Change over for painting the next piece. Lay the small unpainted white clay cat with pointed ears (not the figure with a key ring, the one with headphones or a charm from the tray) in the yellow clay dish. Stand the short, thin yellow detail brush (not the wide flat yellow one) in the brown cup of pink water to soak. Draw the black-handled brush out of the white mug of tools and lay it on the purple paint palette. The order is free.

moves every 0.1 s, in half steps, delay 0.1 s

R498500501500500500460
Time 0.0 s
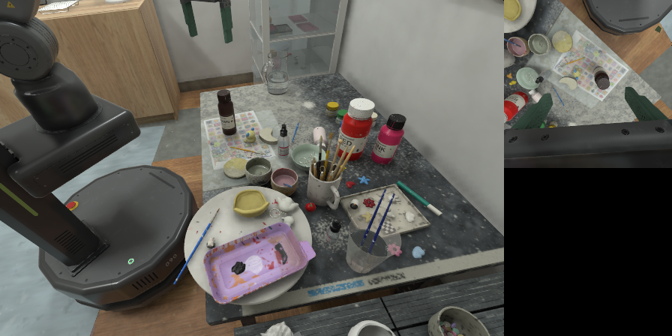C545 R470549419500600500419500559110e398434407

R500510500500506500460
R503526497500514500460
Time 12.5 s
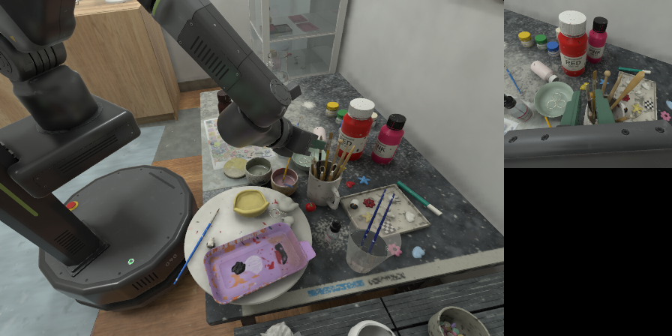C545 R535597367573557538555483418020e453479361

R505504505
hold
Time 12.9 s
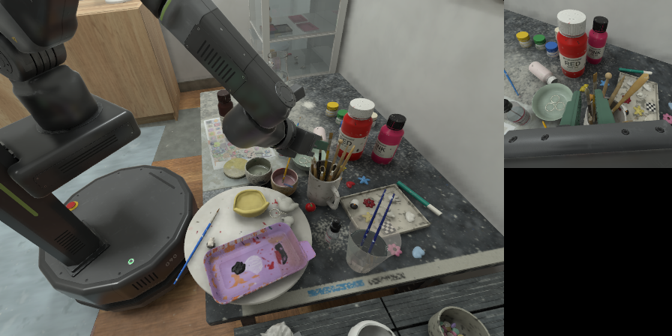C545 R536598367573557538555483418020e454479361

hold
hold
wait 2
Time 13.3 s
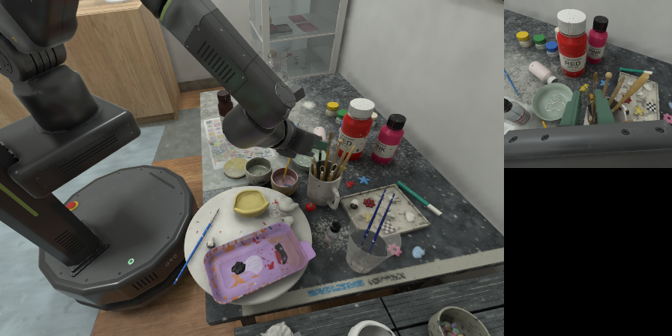C545 R536598367573557538555483418008e454480361

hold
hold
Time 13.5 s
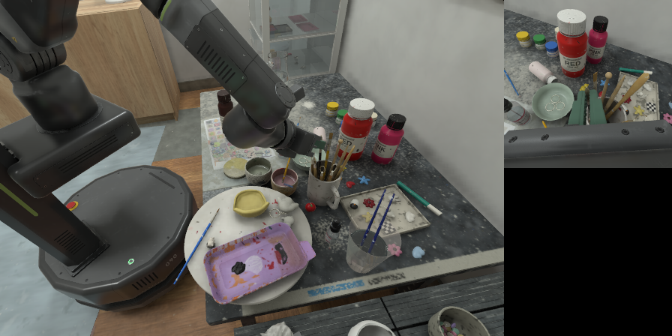C545 R536598367573557538555483418005e454479361

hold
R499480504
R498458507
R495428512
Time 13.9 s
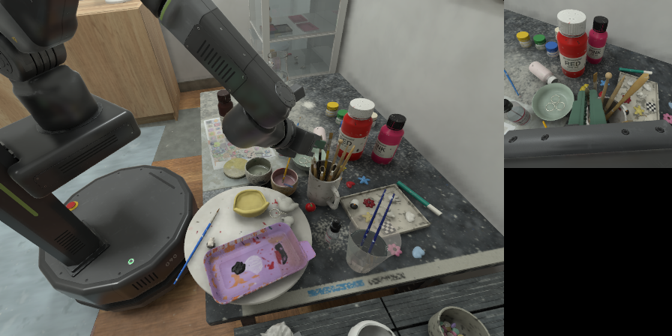C545 R536595368573557538555483418005e452476362

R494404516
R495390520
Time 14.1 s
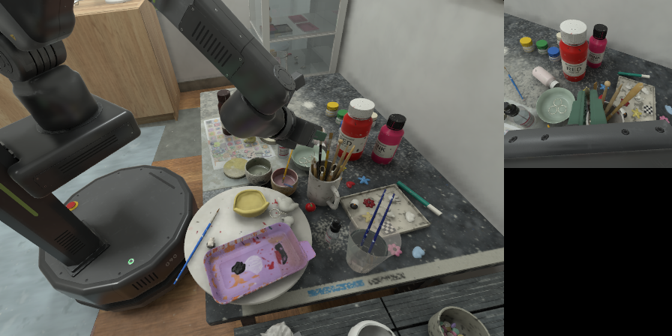C545 R535587369573557538555483418006e448469366

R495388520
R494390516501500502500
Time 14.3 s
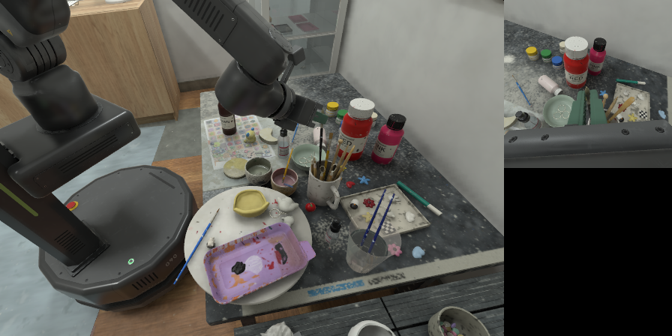C545 R535575371573557538555483418006e441461370

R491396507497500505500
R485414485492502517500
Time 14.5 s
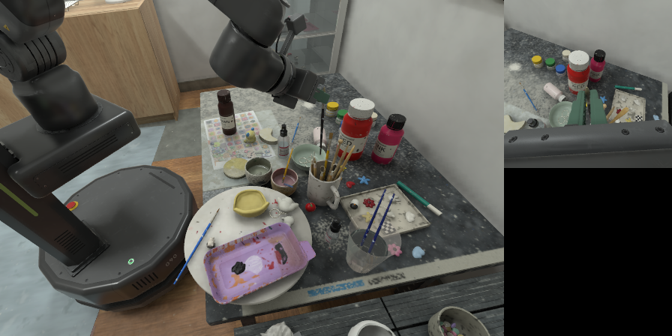C545 R534564372572558538555484418006e435454374

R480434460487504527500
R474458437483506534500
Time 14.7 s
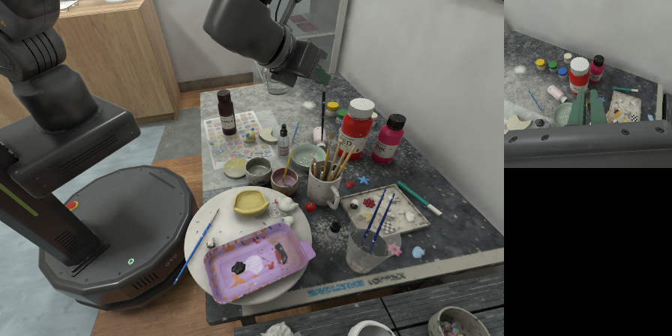C545 R533555370568564535556485419007e430450377

R469480419481506535500
R464498410481506535500
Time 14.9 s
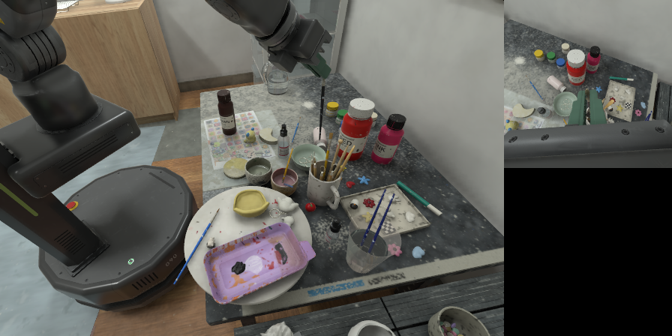C545 R530551363560575529556487418005e428449377

R461504407483504534500
R461512407483504536500
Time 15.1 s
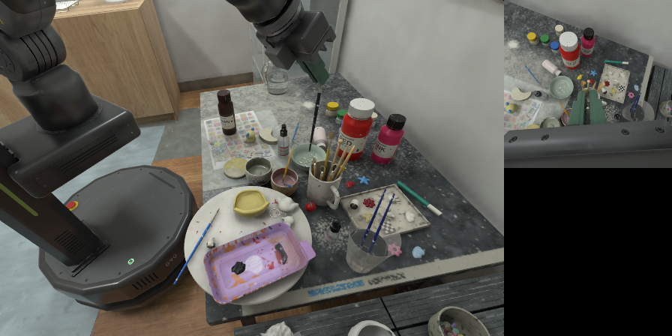C545 R526551353551583523556488418005e428449375

R462520411481506536500
R466532422481506536500
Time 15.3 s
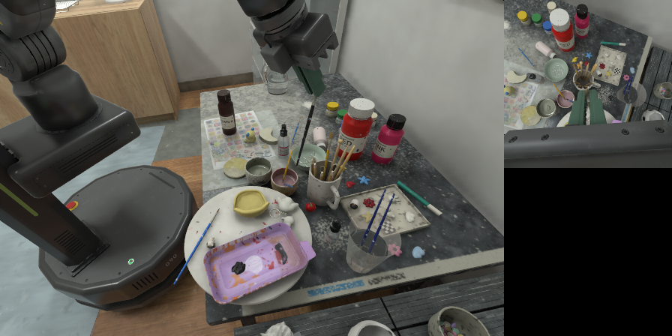C545 R522553343540590517556491418005e431451373

R469544434481504535500
R472562446483504536500
